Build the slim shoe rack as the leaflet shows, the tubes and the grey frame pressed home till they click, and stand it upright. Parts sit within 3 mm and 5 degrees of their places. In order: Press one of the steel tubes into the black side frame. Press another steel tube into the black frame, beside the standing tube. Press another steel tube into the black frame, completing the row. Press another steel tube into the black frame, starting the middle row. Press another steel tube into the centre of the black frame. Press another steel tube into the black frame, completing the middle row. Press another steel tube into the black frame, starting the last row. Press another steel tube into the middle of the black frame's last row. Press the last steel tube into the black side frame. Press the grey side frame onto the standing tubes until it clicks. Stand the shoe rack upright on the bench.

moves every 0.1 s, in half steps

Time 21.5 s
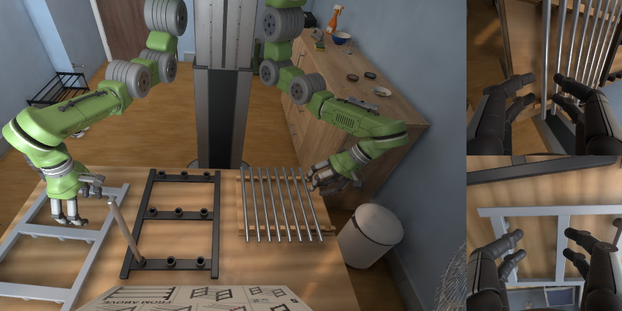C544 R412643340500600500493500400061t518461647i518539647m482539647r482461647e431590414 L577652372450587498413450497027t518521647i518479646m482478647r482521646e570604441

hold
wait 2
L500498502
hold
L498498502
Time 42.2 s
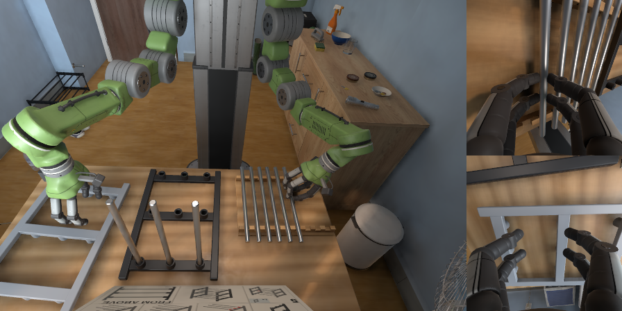C544 R412643340500600500493500400061t518461647i518539647m482539647r482461647e431590414 L557660371450587498414450497006t518510646i518487646m482487646r482510646e561614444

L500496502t500475485
L498484502498502500500
L494466502494502502500
L476444497480508505500
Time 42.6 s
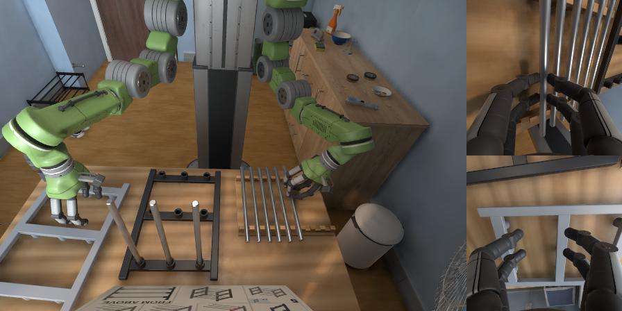C544 R412643340500600500493500400061t518461647i518539647m482539647r482461647e431590414 L557656370450586497414450499006t518509646i518487646m482487646r482510646e561612445

L454430492464512511500
L428430487453516514500
L411440483453518516500
L399452478455516514500
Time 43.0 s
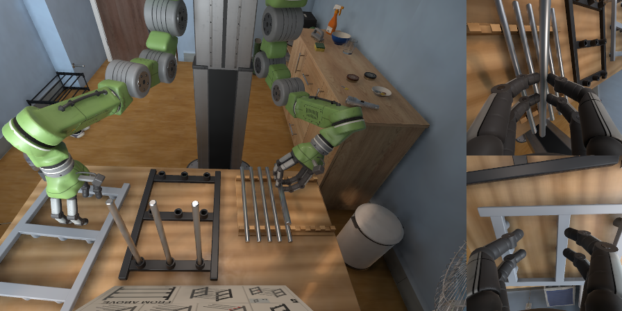C544 R412643340500600500493500400061t518461647i518539647m482539647r482461647e431590414 L543643367441578478419446523006t518509646i518487646m482487646r482510646e557615452

L395462476459514514500
L393468476462514513500
L391472474464512513500
L389476476465512513500
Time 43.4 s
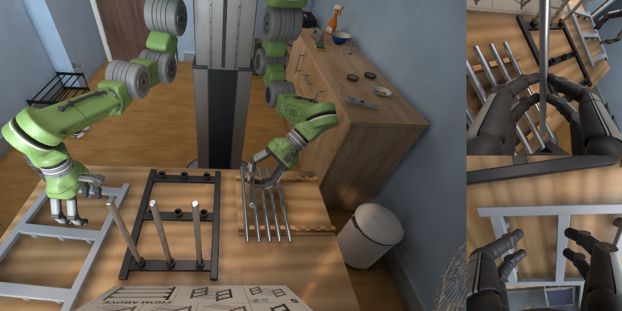C544 R412643340500600500493500400061t518461647i518539647m482539647r482461647e431590414 L523636362433566466426448543006t518509646i518487646m482487646r482510646e551621456

L389478476465512513500
L389478474466512511500
L389480474468510511500
L387482476466510511500
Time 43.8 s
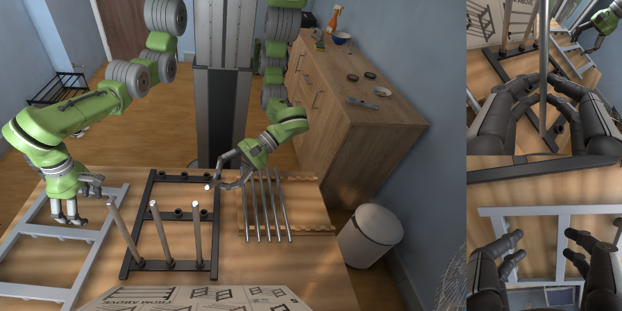C544 R412643340500600500493500400061t518461647i518539647m482539647r482461647e431590414 L497631356425550457436456563006t518509646i518487646m482487646r482510646e546625455

L387482476464512513500
L387484478464514513500
L389486478460514512500
L391490482455514514500
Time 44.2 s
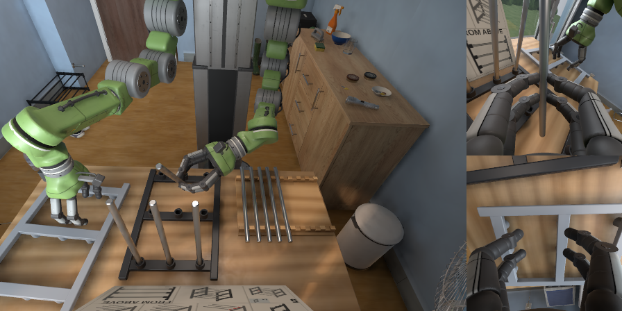C544 R412643340500600500493500400061t518461647i518539647m482539647r482461647e431590414 L473627351417532454446470578006t518509646i518487646m482487646r482510646e541628452

L396494486451516516500
L416500493449518516500
L438508498453516516500
L464516501465512513500
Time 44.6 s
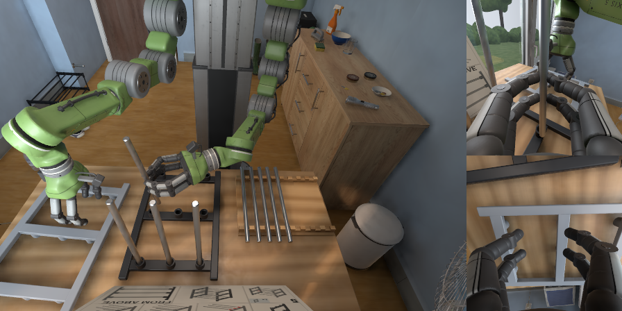C544 R412643340500600500493500400061t518461647i518539647m482539647r482461647e431590414 L454626349409507458458494590006t518509646i518487646m482487646r482510646e535632448

L484520501480506507500
L496514502
hold
hold
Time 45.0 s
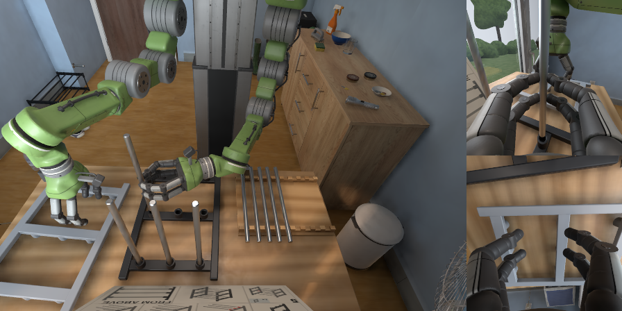C544 R412643340500600500493500400061t518461647i518539647m482539647r482461647e431590414 L452629349408500460460501592006t518509646i518487646m482487646r482510646e535634447

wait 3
L504498502
hold
hold
Lt500475486i500538476m500537477r500467480
hold
hold
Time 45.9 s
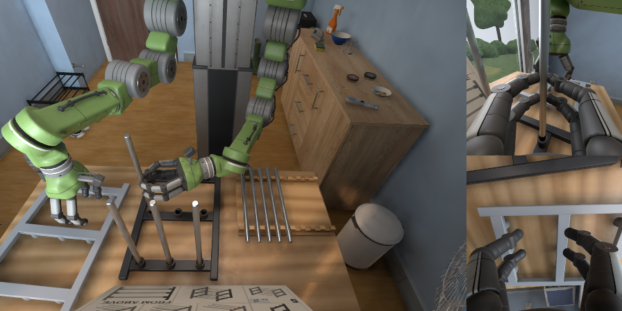C544 R412643340500600500493500400061t518461647i518539647m482539647r482461647e431590414 L452629349408501460460501592006t518509646i518487646m482488646r482510646e535634447

L504504504498500502500
L506508504498500504500
L504516504
L502520502
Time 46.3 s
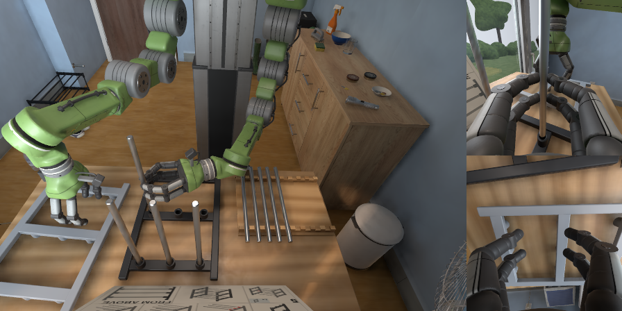C544 R412643340500600500493500400061t518461647i518539647m482539647r482461647e431590414 L452631349408499460460501592006t518509646i518487646m482488646r482510646e535635447

L502528502500500502500
L502528502
L502528502500500500500
L502526502502500498500
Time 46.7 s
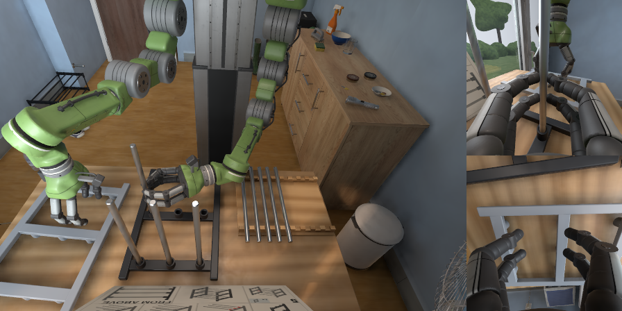C544 R412643340500600500493500400061t518461647i518539647m482539647r482461647e431590414 L452636349408498460460501592006t518509646i518487646m482488646r482510646e535636447

L502530504
L502536504504500496500
L502536502t500475485i500537476m500536477r500465477
hold
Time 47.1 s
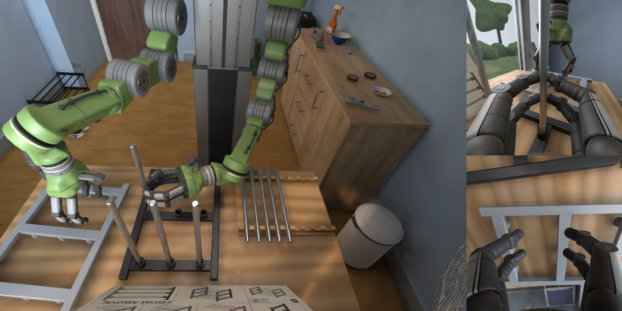C544 R412642340500600500493500400061t518461647i518539647m482539647r482461647e431590414 L452636349408498460460501592006t519509646i518487646m482488646r482510646e535636446

hold
L502516502502500498500t500486494i500521491m500520491r500481491
L502502502500502500500t499500500i500501500m500501500r500499500
L502500502t500501500i500499500m500499500r500501500
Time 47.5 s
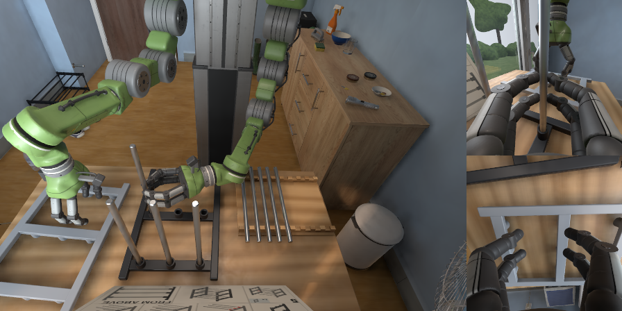C544 R412643340500600500493500400061t518461647i518539647m482539647r482461647e431590414 L452636349408498461461501592009t519511647i518486647m482487647r482511646e535636446

L502500502498500500500t500501500i500499500m500499500r500501500
Lt500501499i500498499m500498499r500501499
Lt500502499i500498499m500498499r500501499
Lt500509500i500492500m500491500r500508500
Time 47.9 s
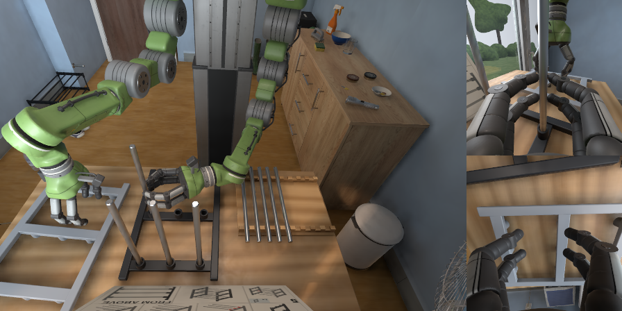C544 R412643340500600500493500400061t518461647i518539647m482539647r482461647e431590414 L452637349408498461461502592014t519513646i518484646m482484646r482513646e535636447

L504496504i500492499
L514498509i500495500m500494501
L532498513502500500500i500499500m500499500
L559502522512496496500
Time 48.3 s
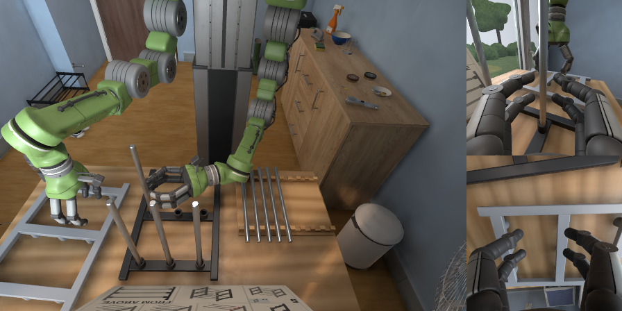C544 R412643340500600500493500400061t518461647i518539647m482539647r482461647e431590414 L456637350408499460460501592027t519521647i518478646m482478647r482521646e536637449

L583500529522492493500m500501500r500501500
L593502532534488489500
L595502528542486488500
L599504524546486488500
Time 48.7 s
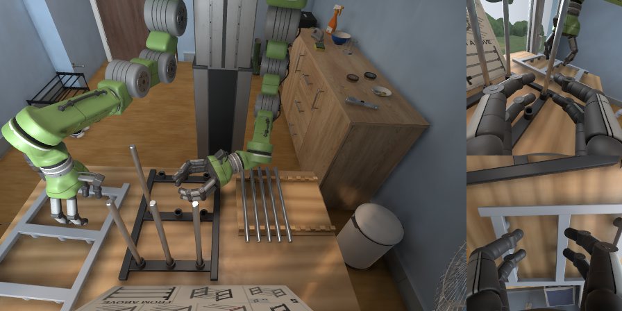C544 R412643340500600500493500400061t518461647i518539647m482539647r482461647e431590414 L476638356413517454452482586027t519521647i518478647m482478647r482521646e543637459

L603506522547486486500
L607508522545486486500e519488517
L607508520542486488500e518490505
Re500500498 L607508520540486488500e516484499
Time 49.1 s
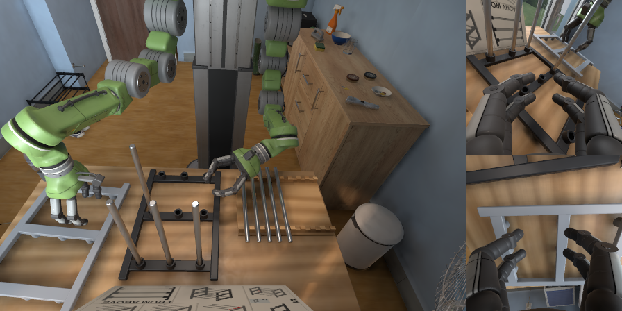C544 R412643340500600500493500400061t518461647i518539647m482539647r482461647e431590414 L498640360420538454441462571027t519521647i518478647m482478647r482521646e547635464

L609508520538486487500
L609508520538488487500
L609510520540488488500
L607508518541488486500
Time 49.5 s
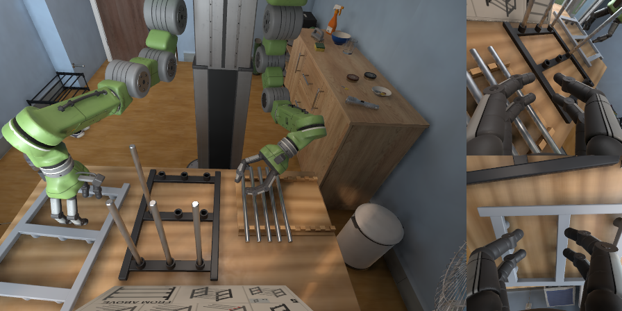C544 R412643340500600500493500400061t518461647i518539647m482539647r482461647e431590414 L520643364428557460431450553027t519521647i518478647m482478647r482521646e551630462

L607510520543486486500
L607510520545486486500
L605510518547486486500
L593510516547486484500
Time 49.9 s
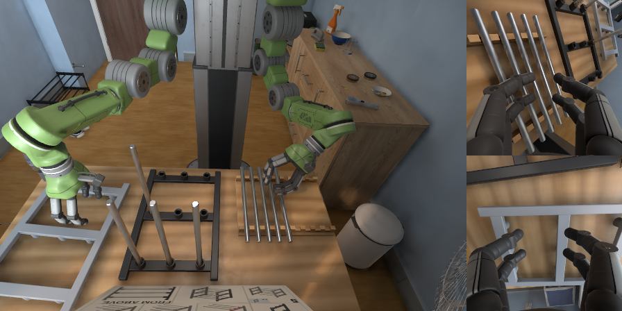C544 R412643340500600500493500400061t518461647i518539647m482539647r482461647e431590414 L539645367436572472423444532027t519521647i518478647m482478647r482521646e556622455

L582512513547484484500
L564514510549484482500
L546516508547486484500
L522518505533490487500
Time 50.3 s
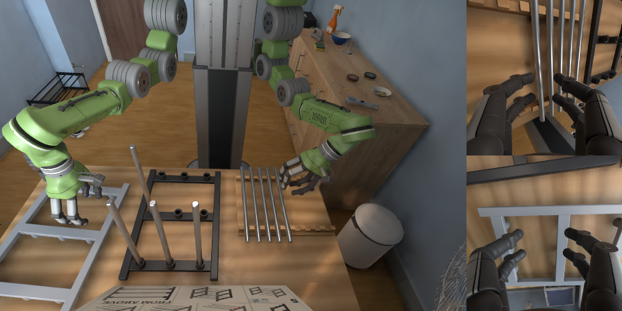C544 R412643340500600500493500400061t518461647i518539647m482539647r482461647e431590414 L554650370448585495415448502027t519521647i518478647m482478647r482521646e560611446

L506520504518494493500
L500514504
hold
hold
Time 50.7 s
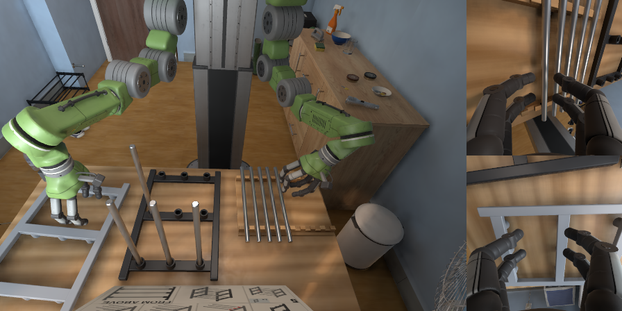C544 R412643340500600500493500400061t518461647i518539647m482539647r482461647e431590414 L555652370450586498414450498027t519521647i518478647m482478647r482521646e561610444

hold
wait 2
L498500502
L498500502
hold
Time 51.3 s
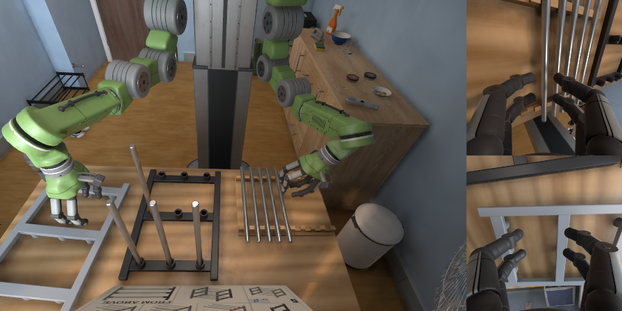C544 R412643340500600500493500400061t518461647i518539647m482539647r482461647e431590414 L554652370450586498414450498027t519521647i518478647m482478647r482521646e560610444

hold
L486522503502498500500t499495500i500505500m500505500r500495500
L474540503
L476538505t500495500i500505500m500505500
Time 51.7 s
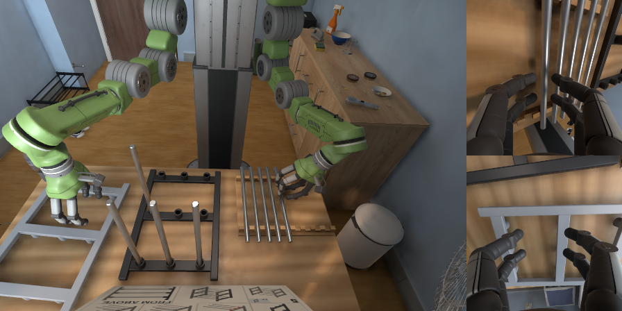C544 R412643340500600500493500400061t518461647i518539647m482539647r482461647e431590414 L551658370450586499414450497019t518517647i518482647m482482647r482518647e559613444

L486520503t500495500i500505500m500505500r500495500
L494508502t500495500i500505500m500505500r500495500
L498502502t500495500i500505500m500505500r500495500
Lt500495500i500505500m500505500r500495500
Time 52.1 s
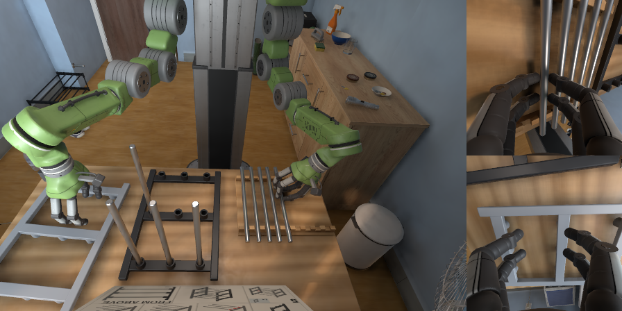C544 R412643340500600500493500400061t518461647i518539647m482539647r482461647e431590414 L550660370450586498414450497011t518513647i518486647m482486647r482513647e559615445

Lt500500499i500500499m500500499r500495500
Lt500493497i500509496m500509496r500492497
Lt500483491i500523488m500523488r500478488
Lt500475486i500535479m500535479r500467479
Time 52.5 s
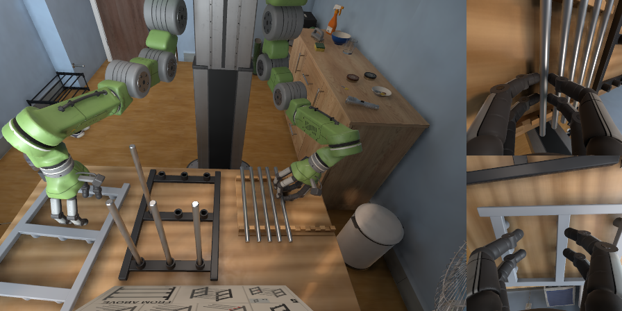C544 R412643340500600500493500400061t518461647i518539647m482539647r482461647e431590414 L550660370450586498414450497008t518511646i518487646m482487646r482511646e559615445

Lt500474485i500537477m500537477r500466477
Lt500475486r500467478
L500496502r500467479
L500484502498500500500
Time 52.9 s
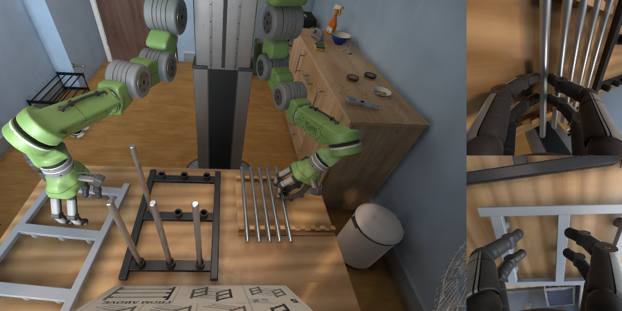C544 R412643340500600500493500400061t518461647i518539647m482539647r482461647e431590414 L550659370450586498414450497006t518510646i518488646m482488646r482510645e559615445

L496468502494502502500
L482446497480506505500
L466430493466510511500
L448428488456514512500
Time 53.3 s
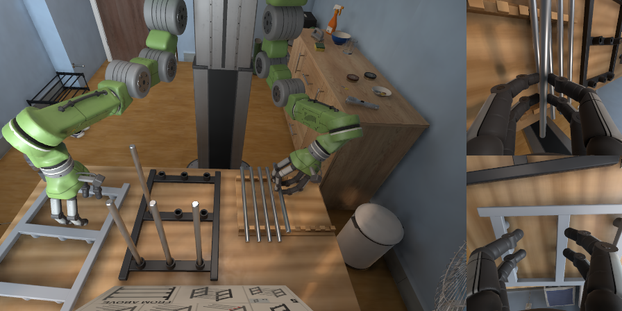C544 R412643340500600500493500400061t518461647i518539647m482539647r482461647e431590414 L545648369445583486416446510006t518510646i518488646m482488646r482510645e557614449

L433438483451516514500
L419450477451516514500
L409458471453516514500
L401464468455516514500
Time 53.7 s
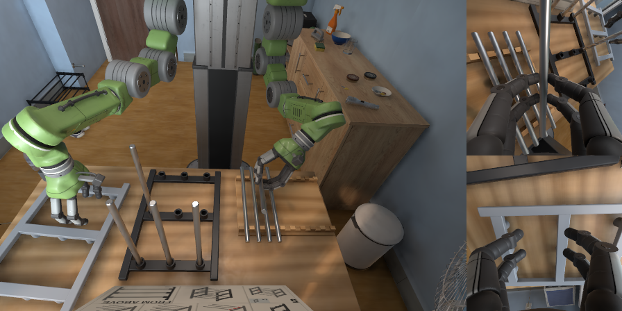C544 R412643340500600500493500400061t518461647i518539647m482539647r482461647e431590414 L529638364437571469423447535006t518510646i518488646m482488646r482510645e553619454

L399466468457514514500
L399470470457512514500
L399472470458512512500
L397476470458514512500
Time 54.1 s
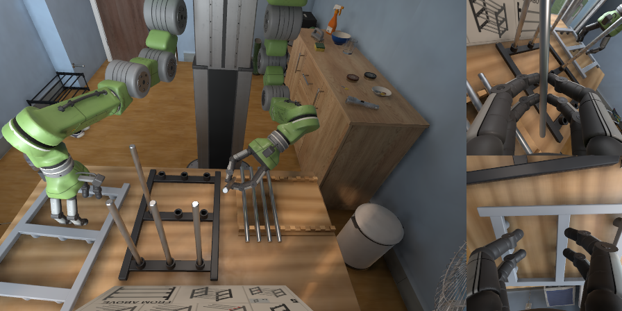C544 R412643340500600500493500400061t518461647i518539647m482539647r482461647e431590414 L505631356427551456433456560006t518510646i518488646m482488646r482510645e549625456

L395478470457514514500
Re500498496 L397480472453514514500e478532491
L399482474451514514500
L411488481451514516500
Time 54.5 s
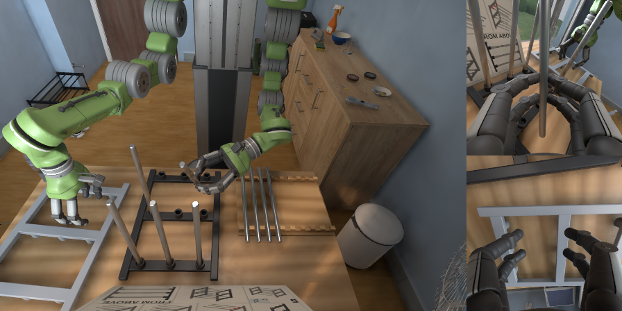C544 R412643340500600500493500400061t518461647i518539647m482539647r482461647e431591414 L483626350418529451444473578006t518510646i518488646m482488646r482510645e544631454

L423490485449516516500
L442502494449516516500
L458508500453514514500
L476518503468510511500
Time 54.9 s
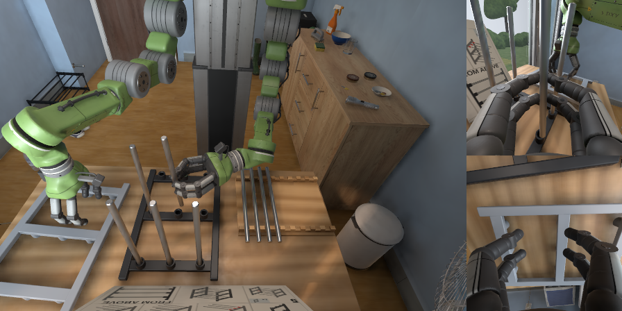C544 R412643340500600500493500400061t518461647i518539647m482539647r482461647e431590414 L472626349411504455455496589006t518510646i518488646m482488646r482510645e542635452

L488520502480506507500
hold
hold
L502498502
hold
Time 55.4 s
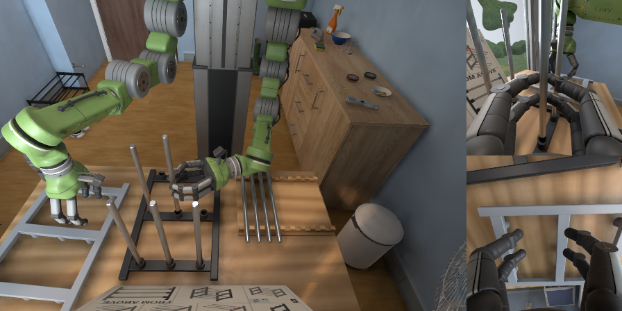C544 R412643340500600500493500400061t518461647i518539647m482539647r482461647e431590414 L471628348410499456456500590006t518510646i518488646m482488646r482510645e541637452

L502500502
L502506504
L502514504
L502520504
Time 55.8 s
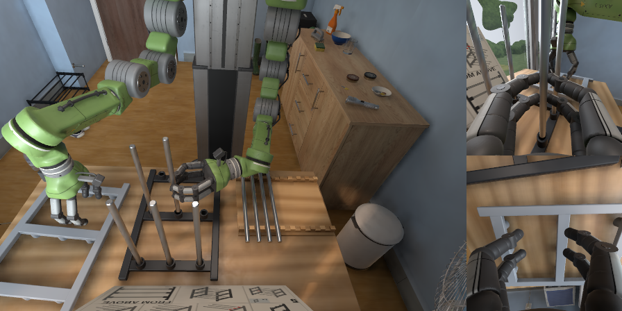C544 R412643340500600500493500400061t518461647i518539647m482539647r482461647e431590414 L471631349410500456456500590006t518510646i518488646m482488646r482510645e541637452

L502522502
L502526502
L502528502
L502530502
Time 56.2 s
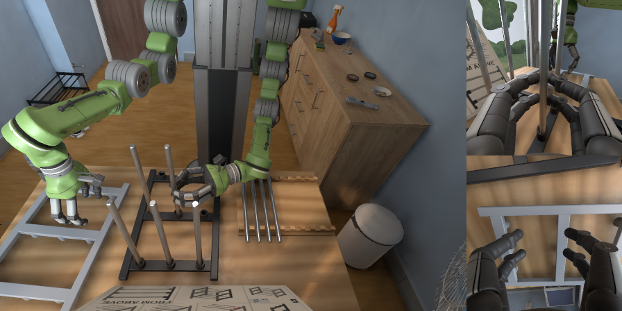C544 R412643340500600500493500400061t518461647i518539647m482539647r482461647e431590414 L471636349410499456456500590006t518510646i518488646m482488646r482510645e541638452

L502528502502500498500
L502532504
L502536504
L502536502
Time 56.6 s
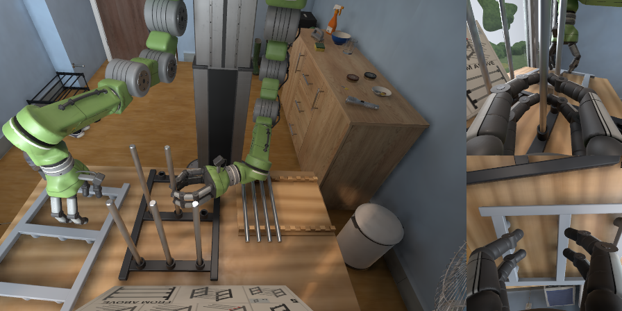C544 R412643340500600500493500400061t518461647i518539647m482539647r482461647e431590414 L471637349410498456456501590006t519510646i518488646m482488646r482510645e541639452

hold
L502536504506500496500
hold
hold
L502518502502500498500t500481490i500528485m500528485r500473485
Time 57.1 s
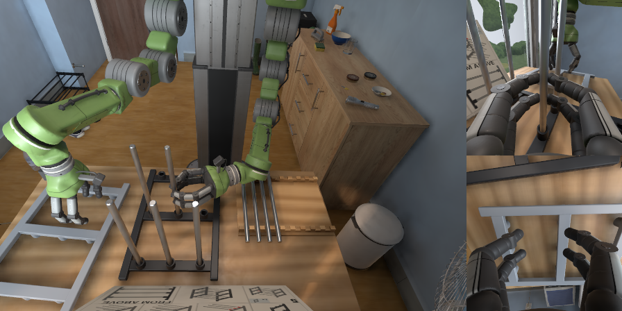C544 R412643340500600500493500400061t518461647i518539647m482539647r482461647e431590414 L471637349410498456456501590006t519510646i518488646m482488646r482510645e541639452

L502504502500500498500t500493497i500510496m500510496r500490496
L502502502t500501500i500499500m500499500r500500501
Lt500501500r500501500
Lt500501500i500498500m500498500r500501500
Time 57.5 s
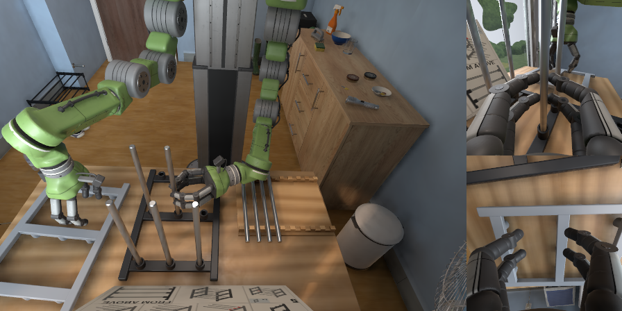C544 R412643340500600500493500400061t518461647i518539647m482539647r482461647e431590414 L471637348410499456456501590011t519512646i518486646m482486646r482513647e541639452

Lt500501500i500498500m500498500r500501499
L502498504t500506500i500495500m500495500r500505499
L504496504t500509500i500493500m500492500r500508500
L514498509m500494500
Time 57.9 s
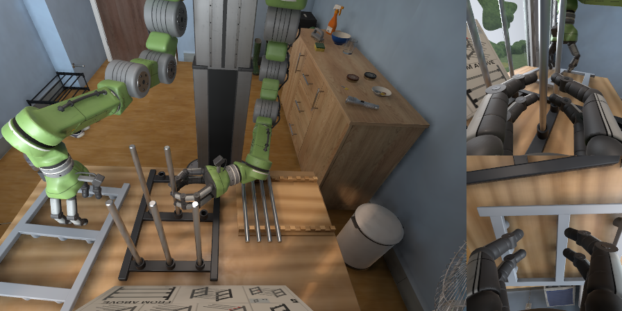C544 R412643340500600500493500400061t518461647i518539647m482539647r482461647e431590414 L471637349410499456456501590022t519519646i518481646m482481646r482518646e541639452

L529500515502500500500t499504500i500497500
L555500526512496498500
L575498533524492495500
L581502533536488489500
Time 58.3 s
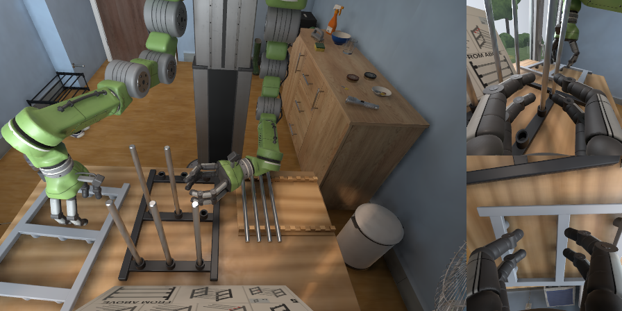C544 R412643340500600500493500400061t518461647i518539647m482539647r482461647e431590414 L483637354412507453452492587027t518521646i518479646m482478646r482521646e545640459

L579502529544486488500
L581504525549486486500
L585506523549486486500
L591508523549484486500
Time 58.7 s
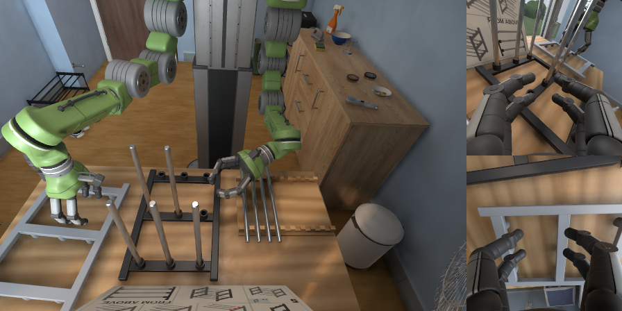C544 R412643340500600500493500400061t518461647i518539647m482539647r482461647e431590414 L498639358418529451443472577027t518521646i518479646m482478646r482521646e547637465

L595508524551484486500
L597508524551484486500
L599510524549486486500
L597512524549486486500
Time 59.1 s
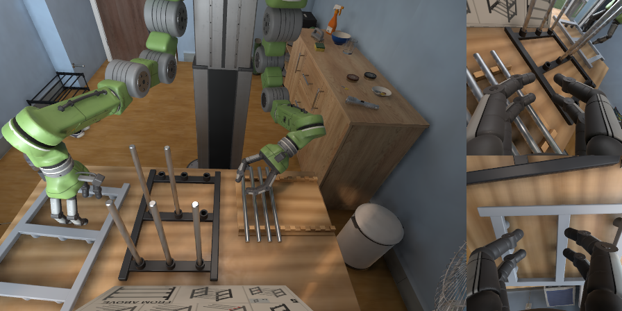C544 R412643340500600500493500400061t518461647i518539647m482539647r482461647e431590414 L520642364428555457431452555027t518521646i518479646m482478646r482521646e550631464

L595510522551486484500
L589510521551484484500
L583510519551484484500
L571512517549484484500
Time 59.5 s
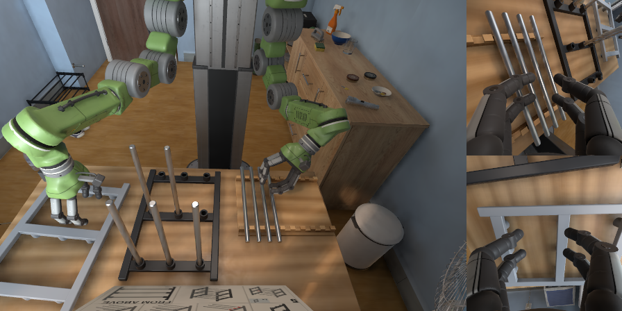C544 R412643340500600500493500400061t518461647i518539647m482539647r482461647e431590414 L538645368439575473421445528027t518521646i518479646m482478646r482521646e555622457

L560512514549486484500
L544514512549486486500
L532514507547486486500
L516520505534490489500
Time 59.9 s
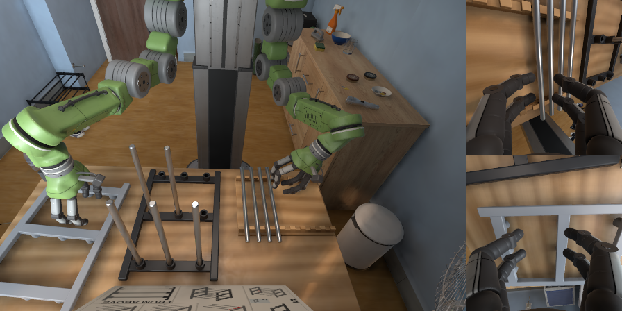C544 R412643340500600500493500400061t518461647i518539647m482539647r482461647e431590414 L547649370448586495414448501027t518521646i518479646m482478646r482521646e558612447

L502522504518494493500
L498516504508498496500
hold
hold
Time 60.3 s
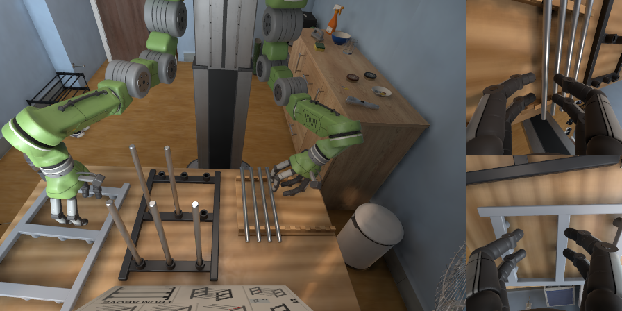C544 R412643340500600500493500400061t518461647i518539647m482539647r482461647e431590414 L547652370450587499413450497027t518521646i518479646m482478646r482521646e558610445

hold
L484522501498500500500t500498500i500502500m500502500r500498500
L472544501t500496500i500504500m500504500r500496500
L474542501t500496500i500504500
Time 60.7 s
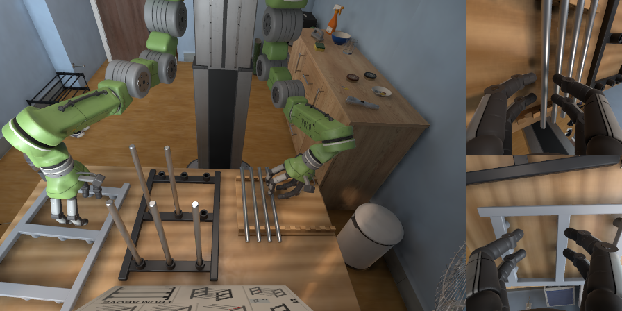C544 R412643340500600500493500400061t518461647i518539647m482539647r482461647e431590414 L544657370450587499413450497024t518520646i518480646m482480646r482519646e556613446

L486522501t500496500i500504500m500504500r500496500
L492508502t500496500i500504500m500504500r500496500
Lt500496500i500504500m500504500r500496500
Lt500496500i500504500m500504500r500496500
